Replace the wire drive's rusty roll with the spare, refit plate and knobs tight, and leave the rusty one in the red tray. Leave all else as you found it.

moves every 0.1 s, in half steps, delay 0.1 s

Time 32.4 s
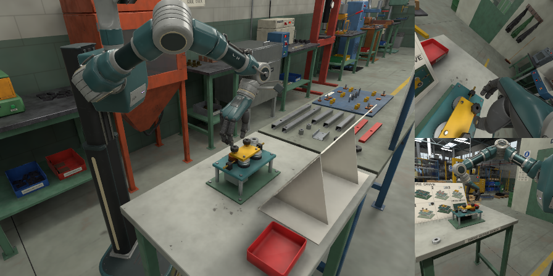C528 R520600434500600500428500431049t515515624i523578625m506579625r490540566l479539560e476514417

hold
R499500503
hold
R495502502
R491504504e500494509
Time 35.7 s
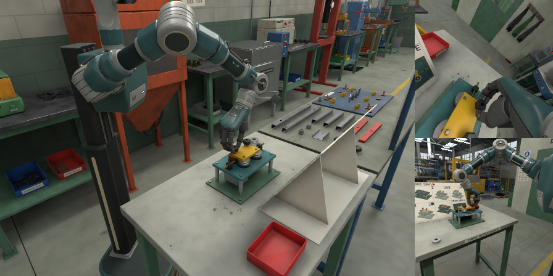C528 R519608435500600500428500431021t515529624i524565626m506564625r490540565l479539559e478516421

R498498501500464500500m500491497r500500497l501500497e496508477
R498498501502432499500t502517495r500500497e489514457
R500500500502402499500t502518495m500491497r500500497l500500498e481516438
R500498500501386497500i498490497r500500497l500500498e474522424
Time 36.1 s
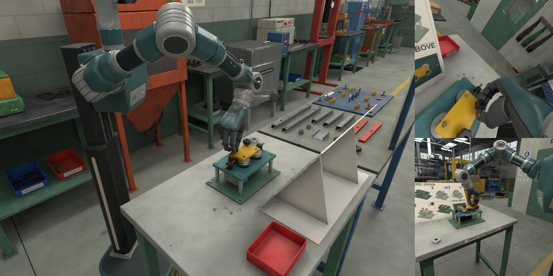C528 R519609435499600500448500415020t515529624i524565625m506563625r490540561l479539555e477517416

R501498502501382497500t502521493i498489497m500490496l500500498e467526418
R502500504501382497500t503523492i498488496m499489495r500501498l500501498e459534411
R502498504501382497500i498488497
R501498506503384497500r500501499e434524409
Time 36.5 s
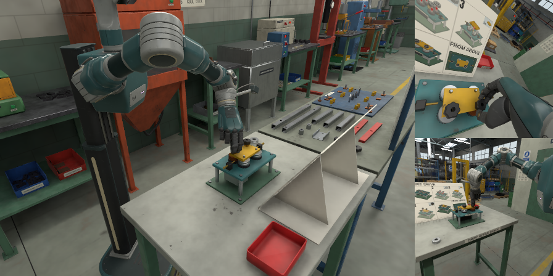C528 R519608435499600500526500404020t515529624i524564625m506562625r490540558l479540553e470522400

R501498506501384497500r499501499l500501499
R499498507502382499500e412546404
R499498507502382499500
R499498507503392497500r500501499l500501499
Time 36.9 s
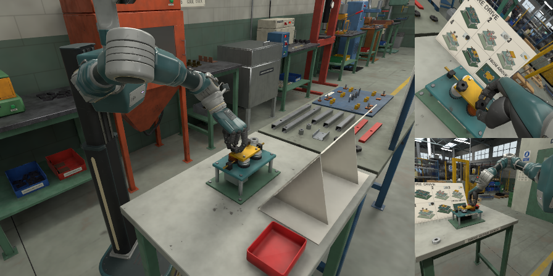C528 R519608434499600500589501454019t515529624i524565626m505562625r490541557l478541551e455527382

R497498508503402497500
R497498508502414499500
R497498508502424499500
R497498508502434499500
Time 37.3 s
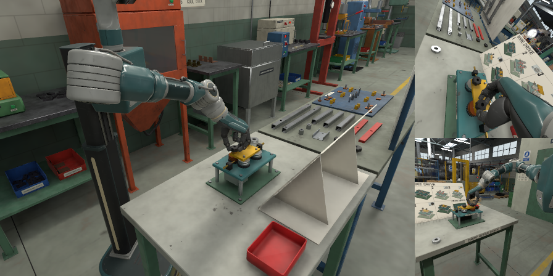C528 R519609434500600499597500523019t514529624i523564626m505563625r490542556l478542551e442532372

R499498507503438501500
R499498507503436501500
R499498507503434501500
R498496505501434502500
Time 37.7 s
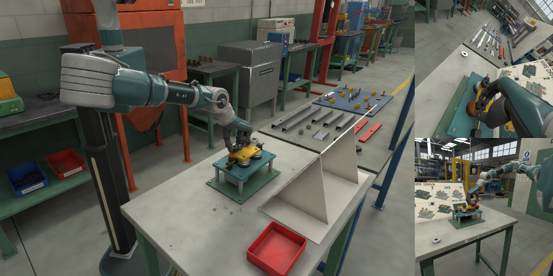C528 R519609434500600499577500564019t514529624i523564626m505562625r490542556l478542551e440535370

R496496506501430502500
R496498506503416501500m501491496r500501500
R496498506503402501500e555536523
R496498506502392499500
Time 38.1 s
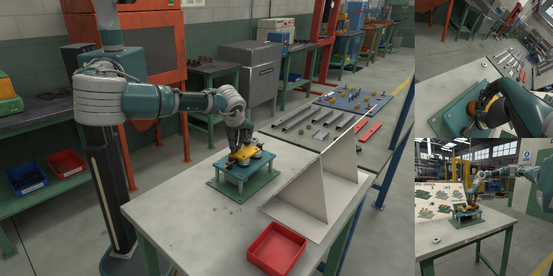C528 R519609434500600499535501594019t515529624i523564626m505562625r490542556l478542551e444544371

R496498506500386500500e583520552
R495498504500382500500
R495498504500380500500e588508572
R496498502500382500500
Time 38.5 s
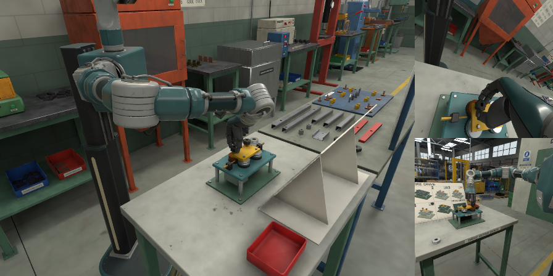C528 R519609435501600500458500591019t515529624i524564626m506562625r490543556l478542550e460548380

R496498502498382501500e569498574
R496498502498382501500e558492570
R498498501500382500500e546484563
R497498499500382500500e533468553
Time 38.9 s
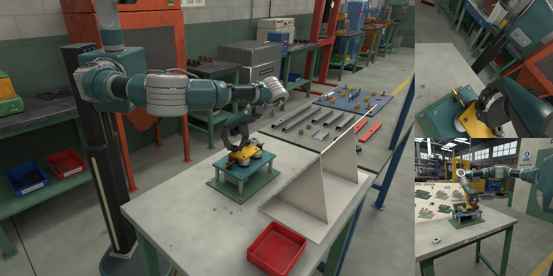C528 R519608435500600500405500530019t516529624i524564626m506562625r490543556l478542550e474548394

R497498499499386498500e523466540
R500498500499408498500e512468527
R500498500500438500500e505464520
R500498500500468500500
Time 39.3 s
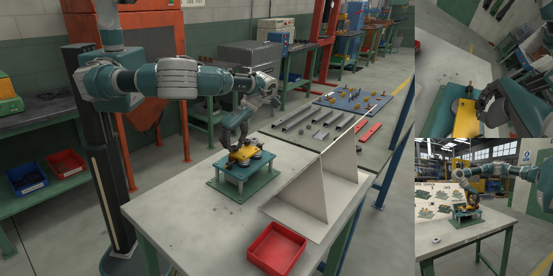C528 R519608435500600500411500455019t515529624i524564626m506562625r490543556l478542550e478542402

hold
hold
R498500501500500500500
hold
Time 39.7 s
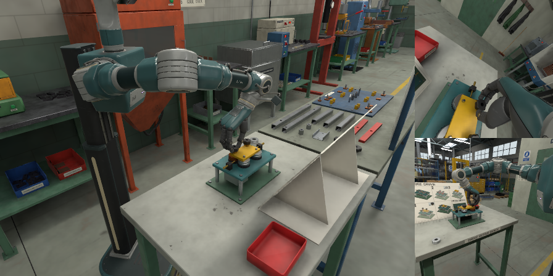C528 R519608435500600500418500442019t515529624i524564626m506562625r490543556l478542550e478538403

hold
hold
R500498500499504498500t503521493m499491496
R500498500501506497500t502509498i499495499m500496499
R500498500502508499500t500499500i500501500m501500500
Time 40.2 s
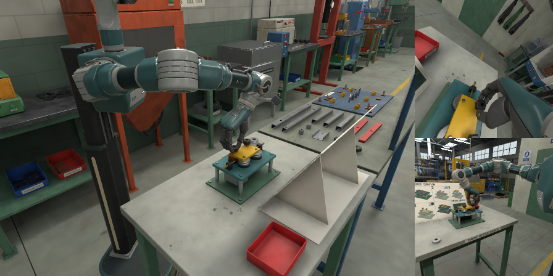C528 R519608435499600499419499442019t515529624i524564626m506562625r490543556l478542550e479538403

R500498500502518499500i500501500m501501500
R501500502500554500500t501499500i500502500m500502500
R501500502497594499500t501499500i500502500m500502500e493516485
R499500503498616501500t501497500i500504500m500503499
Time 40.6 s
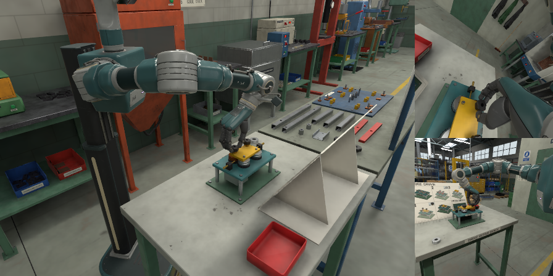C528 R519608435500600500410500456024t514526624i524566626m507565626r490543556l478542550e478540403

R499498503500620500500t500493500i500507500m500508499r500499502l500498504e474516457
R497498503500620500500t500495500m500508499r500498506l500499503
R497498503500620500500i500503499m500505500r500499504l501498506e451508436
R497498503500620500500m500501500r500499503l501499502e441498433
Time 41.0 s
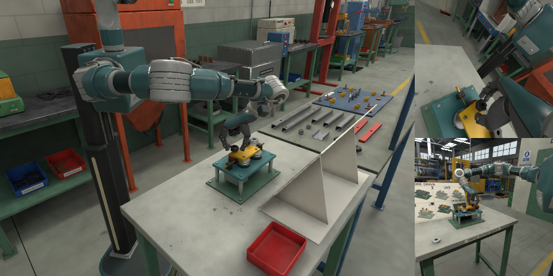C528 R519608435500600499407500536036t515521624i524572626m507572625r490542558l478541553e473543395

R497498503500620500500r500500502l501498503
R498498505500620500500l501499503e419494429
R497498503502618499500r500500502e416484437
R499498503502618499500r500500502l500500502
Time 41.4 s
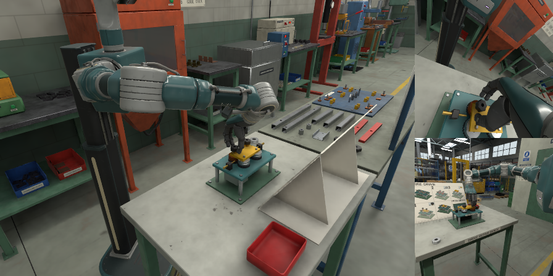C528 R519608435500600499464501593037t515521624i524573625m507573625r490541562l479539557e460542381

R498498505500616500500r500500502e425466461
R499496507500606500500r500500502
R499496507501592497500e460436499
R499498507501580497500r500499501
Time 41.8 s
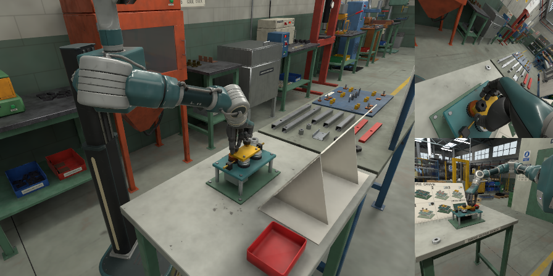C528 R519608435499600499542501591038t515521624i524573625m507573625r490541565l479539559e445534373

R498498505500564500500
R497498503501552502500e502440528
R496500502501546502500e500474513
R495500502501544502500e498496501
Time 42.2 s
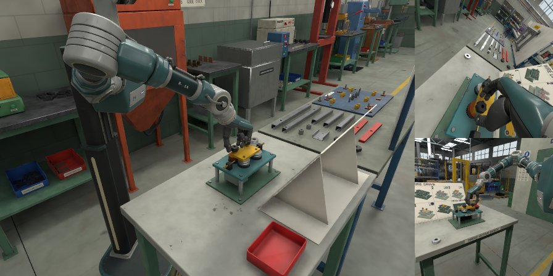C528 R519608435500600500579500562038t515521624i524573625m507573625r490540566l479539559e443518378

R497500503498546501500e499512492
R498500505498556501500l500500501e500536480
R499500503498570501500e509562476
R500498500497582499500e520568482
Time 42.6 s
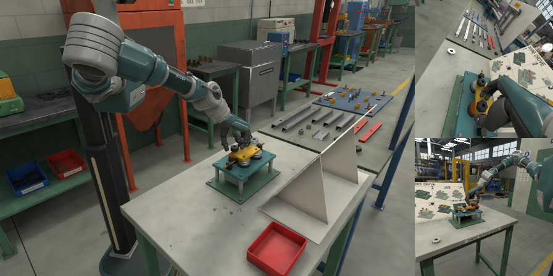C528 R519608435499600500595501532038t515521624i524573625m507573625r490540566l479539559e443521377

R502498499497596499500e546560503
R501500502498608501500
R500500504498616501500
R500500504498618501500e591494575
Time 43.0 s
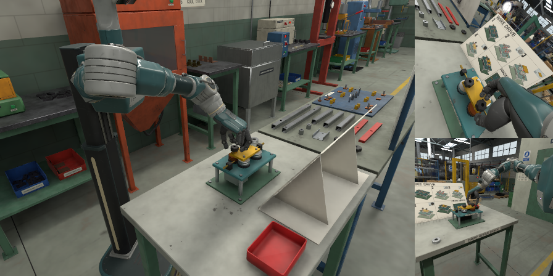C528 R519608435500600500594500467038t515521624i524573625m507573625r490540566l478539560e451531377

R499500503497620503500
R498500501497620503500e573492579
R496500502497618503500
R496498502496618502500e551506563
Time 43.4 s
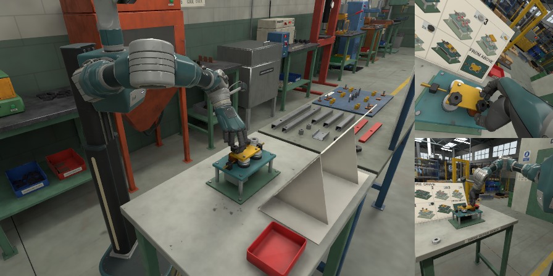C528 R519608435500600501539501408038t515521624i524573625m507573625r490540566l478539560e468531392

R496500502499618503500e539498557
R497500503499616503500e530476561
R498500505499598503500e521432585
R498498505498576501500e512406609
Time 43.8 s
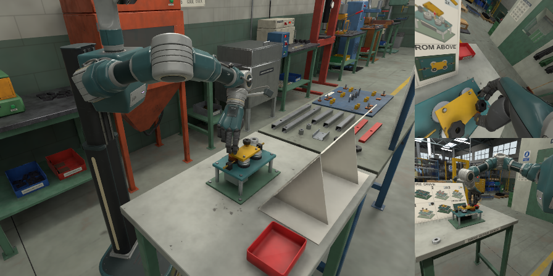C528 R519608435500600500459500409038t515521624i524573625m507573625r490540566l478539560e476529404

R501492502499548498500e503426589
R499494503500522500500e500470544
hold
hold
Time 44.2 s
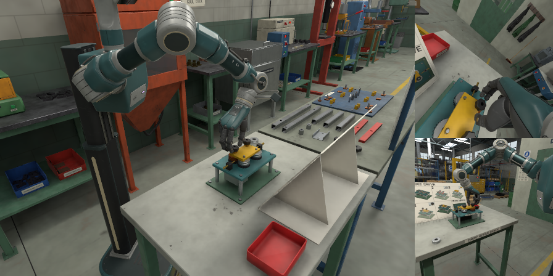C528 R519608435500600500428500431038t515521624i524573625m507573625r490540566l478539560e478515421

hold
hold
hold
R497500503
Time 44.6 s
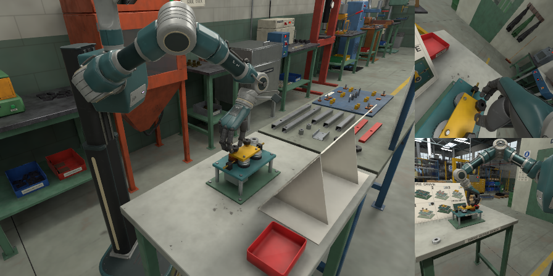C528 R519608435500600500428500431038t515521624i524573625m507573625r490540566l478539560e478515421

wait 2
Rt500501500i500501500
R498498501t500505500i500496500m500496500
R500498500499498498500
R500498500499496498500t500505500m500496500e501508488
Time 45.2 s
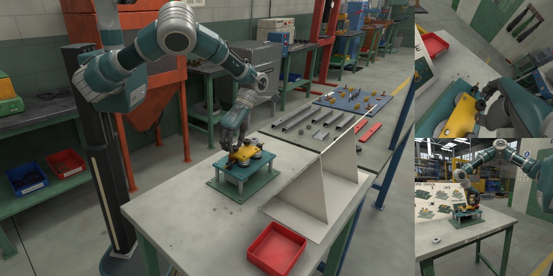C528 R519608435500600500428500431033t515523624i524571625m507571625r490540566l478539560e478515421

R498500501500494500500t500504500i500496500m500496500e502512486
R496500502500490500500t500504500i500496500m500496500e500510487
R497500503500478500500t500504500i500496500m500496500e498508486
R497498503500442500500t500499500i500496500m500496500e492514464
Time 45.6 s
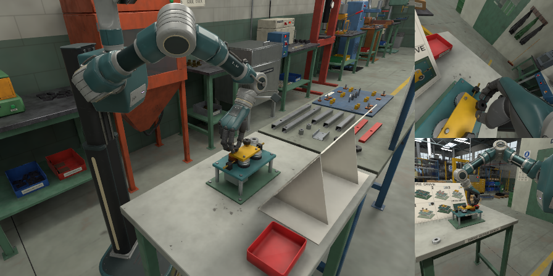C528 R519608435500600500432500426024t515527625i524566625m506566625r490540566l478539560e478516419

R496500502502406499500t500501500i500501500m499500500e483508453
R498500501502386499500t500507498i499498499m500498499l501501499e474510439
R499498503502382499500t500515496i499496499m500496498r500500497l501500497e468522425
R499498503501382497500t501519494i499492498m500493497e459532411
